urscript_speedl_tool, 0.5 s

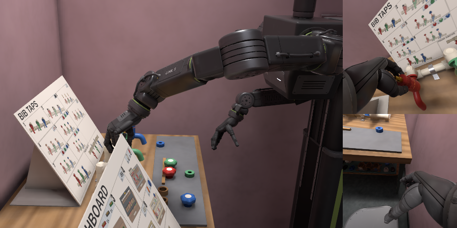R 232 595 1328, 8 84 -53, -88 31 36, 81, tips 13 -10 103, 18 89 104, 3 90 105, -11 90 102, -24 88 86. L -134 429 920, 1 100 0, 94 0 34, 24, tips 12 -19 105, 20 -56 105, 5 -55 106, -8 -34 52, -17 -33 46. Camera 570, 1 33 94, 100 -3 0

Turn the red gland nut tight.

speedl(in_tool([0.001, 0.000, 0.000, 0.00, 0.00, 0.00]), a=5) # right
rq_move(0) # right
set_thumb([0.000, 0.000, 0.000]) # right
set_index([0.000, 0.000, 0.000]) # right
set_middle([0.000, 0.000, 0.000]) # right
set_ring([0.000, 0.000, 0.000]) # right
set_little([0.000, 0.000, 0.000]) # right
speedl(in_tool([0.000, -0.002, 0.000, -0.01, 0.01, 1.53]), a=5) # left
rq_move(229) # left
set_thumb([-0.001, -0.010, -0.006]) # left
set_index([-0.002, 0.009, -0.004]) # left
set_middle([0.000, 0.006, -0.004]) # left
set_ring([0.000, -0.002, -0.006]) # left
set_little([-0.002, -0.002, -0.006]) # left
